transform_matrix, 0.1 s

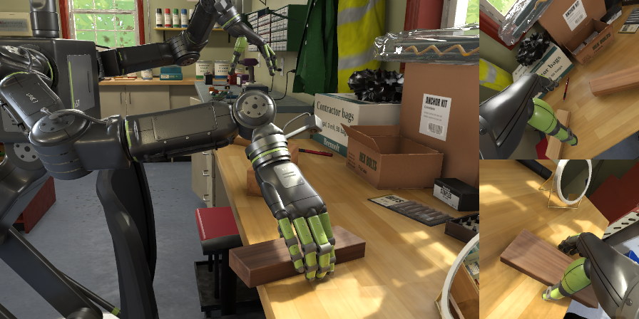R 610 -525 903, 7 4 -100, 45 -89 0, 89, tips 15 -5 124, 21 99 126, 4 99 125, -12 100 122, -28 99 105. L 551 102 1140, 0 0 -100, -100 0 0, 96, tips 15 12 123, 21 -106 124, 4 -106 125, -13 -107 122, -28 -104 102. Camera 508 -1079 1192, 1 97 -26, 100 -1 1
right matrix: 0.890 0.450 0.070 0.610 0.448 -0.893 0.036 -0.525 0.078 -0.001 -0.997 0.903; gripper: 0.089; thumb: 0.015 -0.005 0.124; index: 0.021 0.099 0.126; middle: 0.004 0.099 0.125; ring: -0.012 0.100 0.122; little: -0.028 0.099 0.105
left matrix: 0.003 -1.000 -0.002 0.551 -1.000 -0.003 0.003 0.102 -0.003 0.002 -1.000 1.140; gripper: 0.096; thumb: 0.015 0.012 0.123; index: 0.021 -0.106 0.124; middle: 0.004 -0.106 0.125; ring: -0.013 -0.107 0.122; little: -0.028 -0.104 0.102

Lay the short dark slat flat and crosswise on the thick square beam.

right matrix: 0.890 0.450 0.070 0.610 0.448 -0.893 0.036 -0.525 0.079 -0.001 -0.997 0.903; gripper: 0.067; thumb: 0.015 0.007 0.124; index: 0.021 0.087 0.126; middle: 0.004 0.087 0.125; ring: -0.012 0.088 0.122; little: -0.027 0.082 0.109
left matrix: 0.003 -1.000 -0.001 0.551 -1.000 -0.003 0.001 0.102 -0.001 0.001 -1.000 1.140
